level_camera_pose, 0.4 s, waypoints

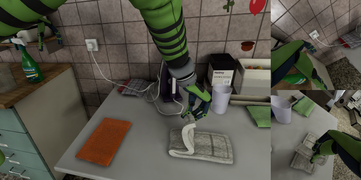R 166 413 489, -20 98 6, 93 21 -30, 6, tips 14 20 147, 24 40 144, 6 41 144. L -452 175 845, 0 100 0, -27 0 -96, 118, tips 15 27 141, 23 -110 144, 6 -110 144. Camera 1290, -5 49 87, 100 10 0
R541603372480598506593521470006t500500500i500500500m500500500 L387544461500600500473500404118t500500500i500500500m500500500

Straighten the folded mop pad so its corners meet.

R558619367476597508592526471000t501512500i497493497m500497498
